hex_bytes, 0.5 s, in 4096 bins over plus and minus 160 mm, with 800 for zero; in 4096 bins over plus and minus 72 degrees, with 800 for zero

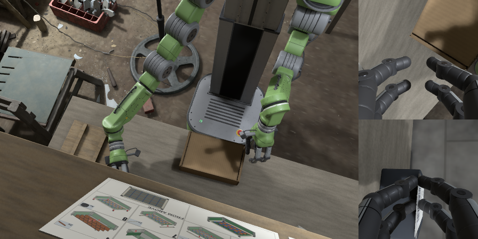R -238 1324 261, 21 14 -97, 4 -99 -13, 0, tips 19 -7 147, 18 7 147, -18 6 147, -18 -9 147. L 258 1219 359, -12 92 -38, -22 35 91, 19, tips 18 18 147, 18 -17 146, -18 -18 146, -18 18 147. Base. Camera 1400, -1 92 38, 100 2 0

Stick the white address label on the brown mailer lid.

80B8467D4800800800FFF80081B7F18007C17E78007B87E680081D7E3800800800800800800D7B800800800800800800800800800800800800800800800
